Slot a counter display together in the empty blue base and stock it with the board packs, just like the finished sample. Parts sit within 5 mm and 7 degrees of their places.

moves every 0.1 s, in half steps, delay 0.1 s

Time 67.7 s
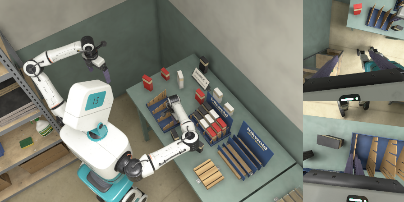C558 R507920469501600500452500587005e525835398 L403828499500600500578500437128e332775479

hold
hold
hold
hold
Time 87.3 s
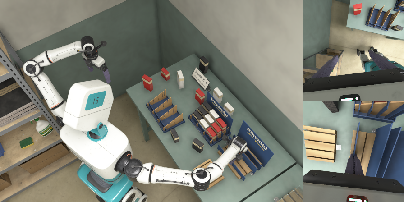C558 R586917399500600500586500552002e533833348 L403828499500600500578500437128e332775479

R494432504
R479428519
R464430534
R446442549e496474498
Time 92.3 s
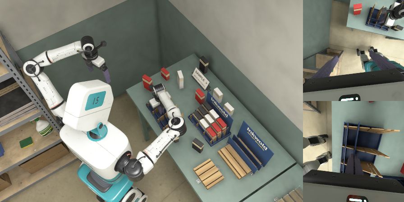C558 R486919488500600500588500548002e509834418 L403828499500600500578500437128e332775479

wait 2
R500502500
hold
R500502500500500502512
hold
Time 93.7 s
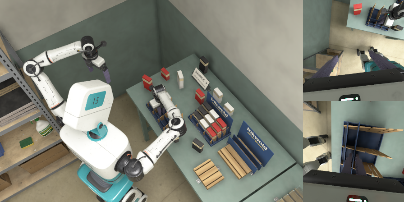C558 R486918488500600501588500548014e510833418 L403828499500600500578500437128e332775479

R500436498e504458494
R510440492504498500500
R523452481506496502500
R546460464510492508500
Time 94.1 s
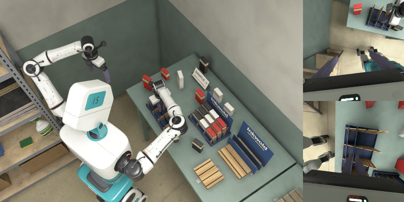C558 R487905486500600503587499549014e513825413 L403828499500600500578500437128e332775479

R566466449515490511500
R573474440517490511500
R573480438519488511504
R573484438519488513500
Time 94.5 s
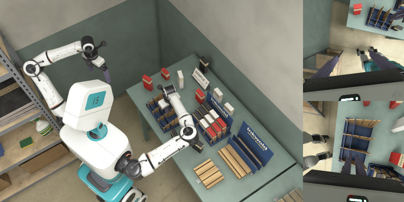C558 R501898475492599514583499555014e528825390 L403828499500600500578500437128e332775479

R573488438517488513500
R575492438515488513500
R575492438515490513500
R575492438517490515500
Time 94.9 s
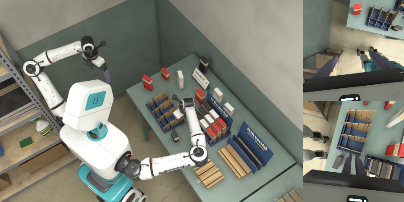C558 R518896462480595526578499562014e533830367 L403828499500600500578500437128e332775479

R575492438517488515500
R573492436517488513500
R573492436515488513500
R573490438515488515500e496506464
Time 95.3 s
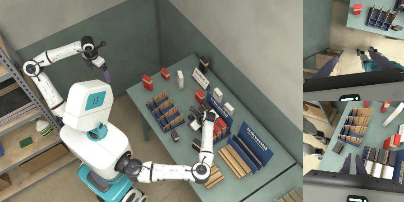C558 R534894448468588536573499569018e533834352 L403828499500600500578500437128e332775479

R569490443515490515500
R552492455510492510500
R533494470506494506500
R515496487
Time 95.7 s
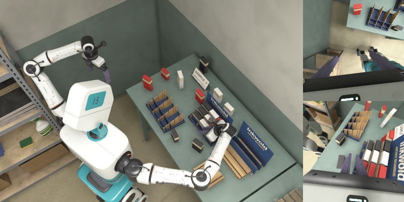C558 R547892437457580541568499573018e533835349 L403828499500600500578500437128e332775479

hold
hold
hold
hold
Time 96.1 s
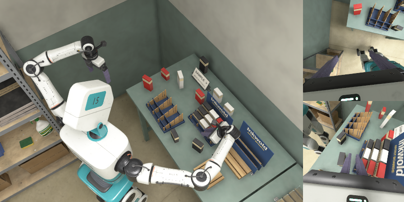C558 R548892436456580541567499574018e533835349 L403828499500600500578500437128e332775479

B500500496
B500500484
B500500467
R502500496 B500500452
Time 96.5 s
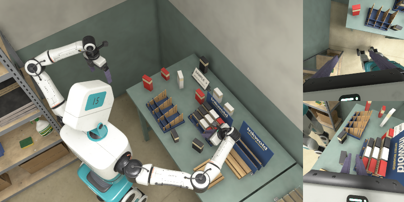C558 R550891429458580543571499571018e530835343 L408828499500600500575500434128e336775482

L504500498 B500500441
R502500496 B500500435
B500500434
B500500440
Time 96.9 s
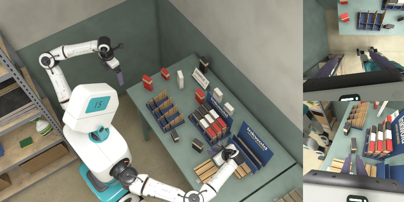C558 R555892400467580550583499556018e519835318 L429828496500600500561500421128e355775492

B500500450
R498500502 B500500463
R498500504 L498500502 B500500479
B503500494
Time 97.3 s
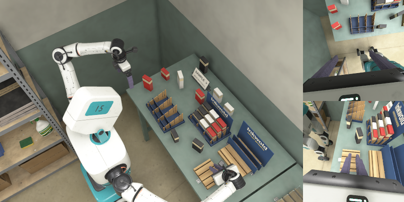C558 R555892382473580554589499545018e510835305 L441828492500600500551500414128e368775497

R500500504 L498500502 B513500501
B527500501
B540500500
B550500499
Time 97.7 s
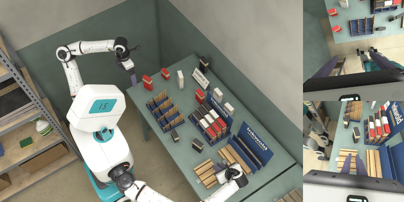C558 R564891388473580554589499546018e519835311 L449828497500600500551500414128e376775502

B557500499
B561500499
B561500500
B557500500
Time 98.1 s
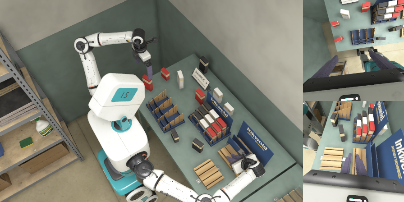C558 R587892401473580554589499546018e541835324 L472828511500600500551500414128e398775516

B550500500
B541500499
B529500499
B516500500
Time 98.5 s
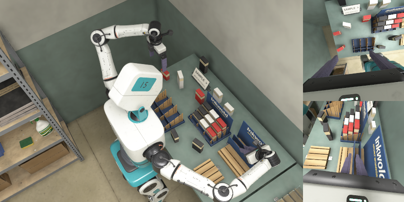C558 R603892410473580554589499546018e557835334 L489828520500600500551500414128e415775525

B504500505
B499500516
B499500526
R500500504 L498502502 B500500526
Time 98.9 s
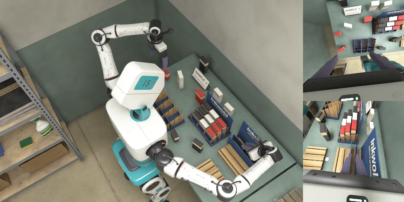C558 R603891417471580553587499549018e561835339 L484828522500600500555500416128e411775524

B500500514
R500500498 L502500500
L502498498
hold
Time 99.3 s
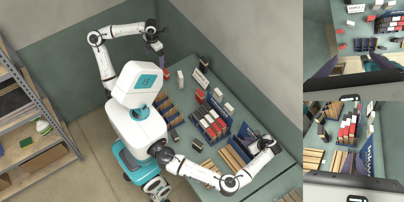C558 R603891421470580552586499551018e563835341 L482828523500600500557500418128e408775523

hold
hold
hold
hold
hold
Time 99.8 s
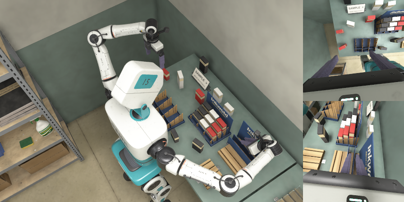C558 R603892421470580552586499551018e563835341 L482828523500600500557500418128e408775523

R509502488
R521502471
R538504448
R549506430
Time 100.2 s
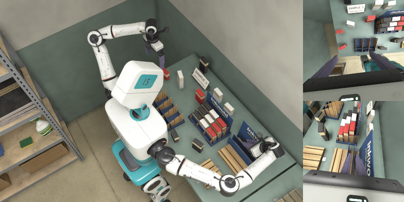C558 R608892415470580552586499551018e563835342 L482828523500600500557500418128e408775523

R554510421500500502500
R552514425
R539518446
R523518469
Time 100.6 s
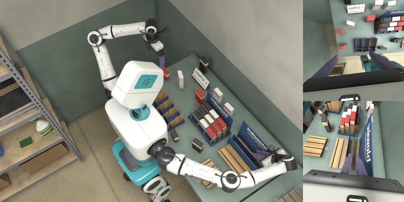C558 R619895400469579553586500551018e566837348 L482828523500600500557500418128e408775523

R509512488
hold
hold
R500500500498500500500
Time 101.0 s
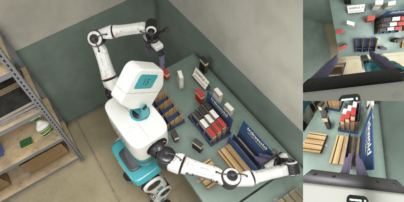C558 R620896398469580552586500551018e567838350 L482828523500600500557500418128e408775523

hold
R500504500
R502520500
R502538502
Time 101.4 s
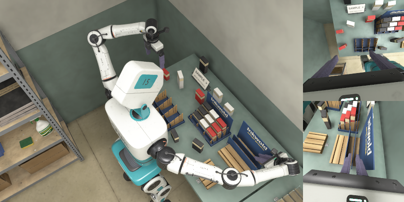C558 R620898398469580551586500551018e567838351 L482828523500600500557500418128e408775523

R502552502
R502560500500498500500
R502550500
R500534500
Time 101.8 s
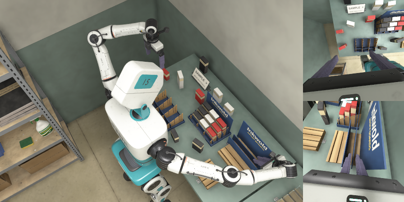C558 R620909398468580551585500552018e568843356 L482828523500600500557500418128e408775523

R500516498
R500506498
hold
R500500500500500500482
hold
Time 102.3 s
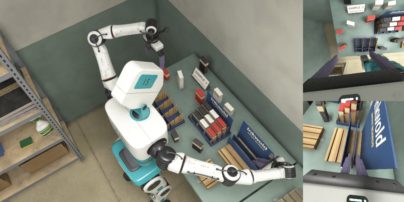C558 R620912398468580551585500552018e568844356 L482828523500600500557500418128e408775523

R500500500
hold
hold
hold
hold
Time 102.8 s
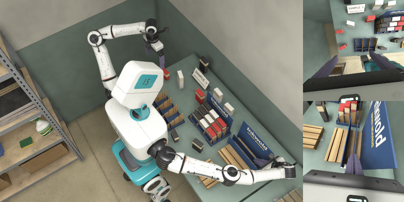C558 R620912398468580551585500552002e568845356 L482828523500600500557500418128e408775523

hold
R500482500
R500462500
R500436500
R500414502500500500500
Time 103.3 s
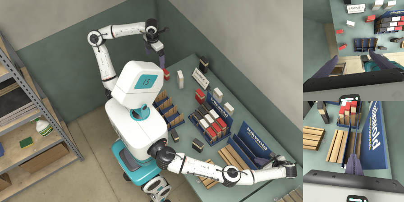C558 R620904398469580551585500552002e568841353 L482828523500600500557500418128e408775523

R498398502
R498392500
R498390500
R498392502
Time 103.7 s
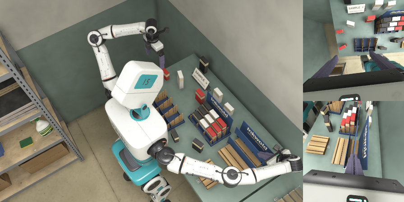C558 R620881398469580551585500552002e567832351 L482828523500600500557500418128e408775523

R496402504
R490414508e496458506
R471430521
R448446535
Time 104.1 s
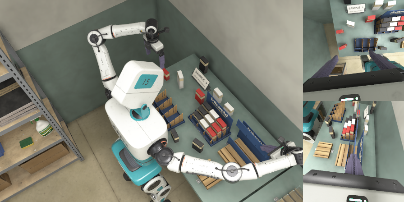C558 R617862400469580551585500552002e566823351 L482828523500600500557500418128e408775523

R428466548
R415480556502502500500
R409494560
R407502563
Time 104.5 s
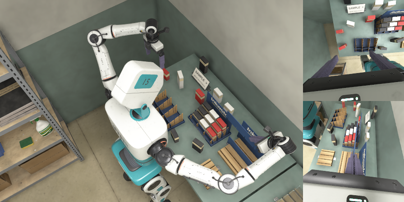C558 R600857412470581551586499551002e561825337 L482828523500600500557500418128e408775523

R409510562502500504500
R409516562e485506477
R409520562502500502500e487504481
R409520562e494502490
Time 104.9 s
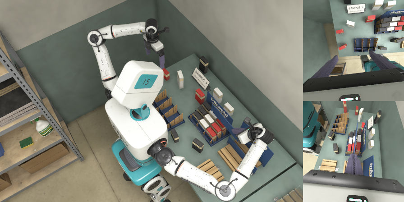C558 R580860425470581551586500551002e557826332 L482828523500600500557500418128e408775523

R411524562
R411526562502502502500
R411528562
R411528560
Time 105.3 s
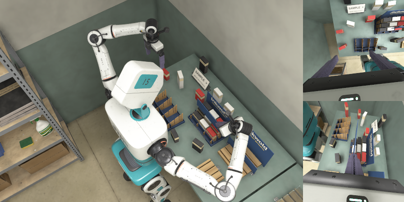C558 R561865438470580552587500550002e558827333 L482828523500600500557500418128e408775523

R411530560
R411530562e520490533
R413530560e524490547
R413530560502502500500e527494555
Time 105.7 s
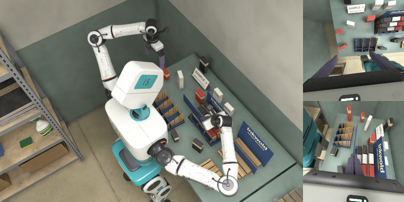C558 R541872451470580551587500550002e563826341 L482828523500600500557500418128e408775523

R411532560e527490567
R411534560
R413532560
R413532560
